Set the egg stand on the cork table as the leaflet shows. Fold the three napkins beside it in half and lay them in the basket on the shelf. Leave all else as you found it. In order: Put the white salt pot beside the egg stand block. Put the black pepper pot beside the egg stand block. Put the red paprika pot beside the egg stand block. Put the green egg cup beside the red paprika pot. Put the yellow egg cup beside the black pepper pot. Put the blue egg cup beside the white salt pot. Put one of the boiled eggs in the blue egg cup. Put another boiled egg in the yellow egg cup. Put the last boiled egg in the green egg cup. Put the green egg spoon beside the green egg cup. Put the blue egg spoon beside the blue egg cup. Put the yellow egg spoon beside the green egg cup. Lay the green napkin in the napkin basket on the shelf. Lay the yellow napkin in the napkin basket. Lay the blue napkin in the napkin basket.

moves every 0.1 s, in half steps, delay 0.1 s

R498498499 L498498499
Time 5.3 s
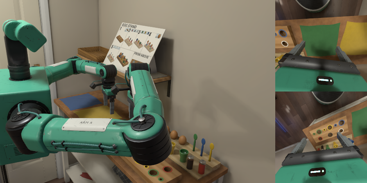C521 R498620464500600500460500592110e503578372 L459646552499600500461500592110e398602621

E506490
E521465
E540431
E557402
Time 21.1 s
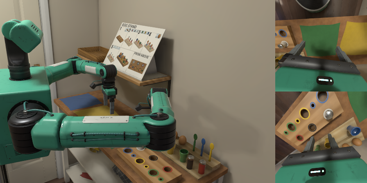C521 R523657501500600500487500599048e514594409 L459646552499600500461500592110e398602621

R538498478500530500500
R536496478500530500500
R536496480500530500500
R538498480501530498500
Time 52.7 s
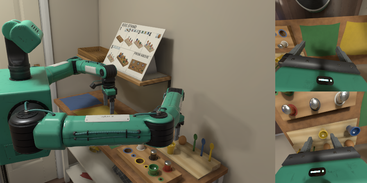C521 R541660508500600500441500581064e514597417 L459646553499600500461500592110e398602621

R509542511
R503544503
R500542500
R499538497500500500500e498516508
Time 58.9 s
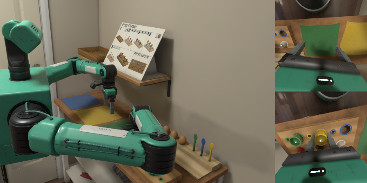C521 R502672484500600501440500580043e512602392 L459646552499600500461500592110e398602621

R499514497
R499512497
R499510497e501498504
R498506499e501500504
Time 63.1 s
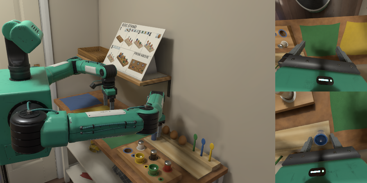C521 R524677543500600499441500581064e505608452 L459646553499600500461500592110e398602621

hold
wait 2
R499496497500500500496
R499496496
hold
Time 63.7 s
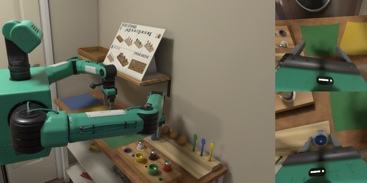C521 R524677543500600499441500581060e505608452 L459646553499600500461500592110e398602621

hold
R499498497500500500493
hold
R499498497502500501493
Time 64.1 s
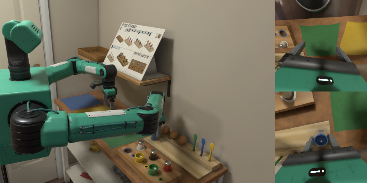C521 R524677543500600499441501581053e505608452 L459646552499600500461500592110e398602621

hold
R499498497500500500493
hold
hold
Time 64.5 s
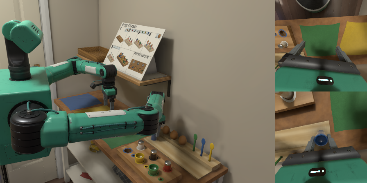C521 R524677543500600500441500581044e505608452 L459646552499600500461500592110e398602621

hold
R499486497500500500493
R499474496
R496460492
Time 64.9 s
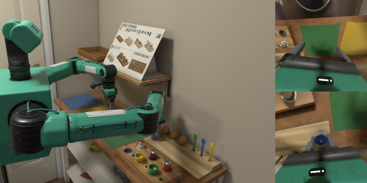C521 R524676543500600500441500581044e505608452 L459646553499600499461500592110e398602621

R493452487
R489446474
R483442459e517464459
R476440449
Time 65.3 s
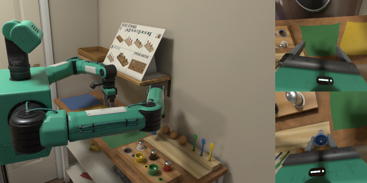C521 R522665539500600500441500581044e507602448 L459646553499600499461500592110e398602621

R469440444500500500500
R458452441
R446466437
R434478435
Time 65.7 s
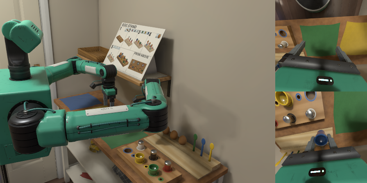C521 R514654527501600500441500581044e511594435 L459646552499600499461500592110e398602621

R428488436
R427494438500498500500
R429496440
R437500447
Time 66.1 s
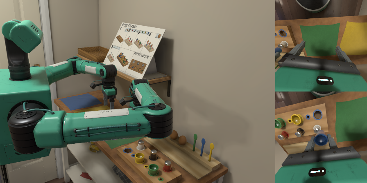C521 R499652513501600500440500580044e513592422 L459646552499600499461500592110e398602621

R445504454e501496469
R458516466
R472526477
R485536487
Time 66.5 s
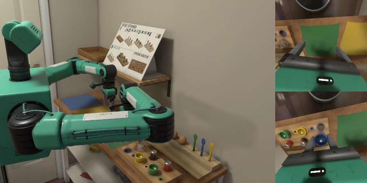C521 R489655505501600500440500580044e513592415 L459646552499600499461500592110e398603621

R494540494
R497542497
R499540497
R499532497
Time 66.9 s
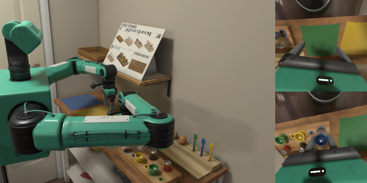C521 R487664503500600500440500580044e514597414 L459646552499600500461500592110e398602621

R498522499
R498510499
hold
hold
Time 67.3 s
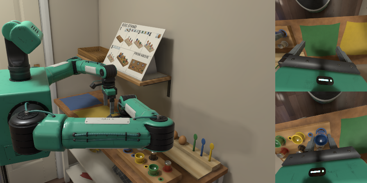C521 R487668504500600500440500580044e514600415 L459646552499600500461500592110e398602621

hold
R501498498
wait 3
R499504497
R501510498
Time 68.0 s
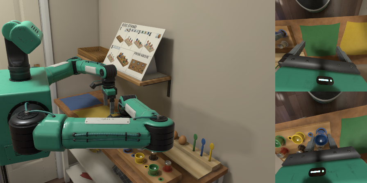C521 R488668504500600500440500580044e514600415 L459646552499600500461500592110e398602621

R500514500
R498514499
R499512497
R499512497
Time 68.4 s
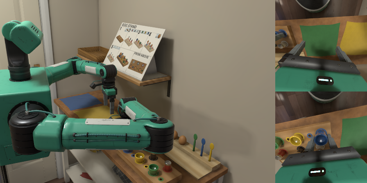C521 R488672504500600500440500580044e514602415 L459646552499600500461500592110e398602621

R499514497
R498514499
R498512499
R499512497
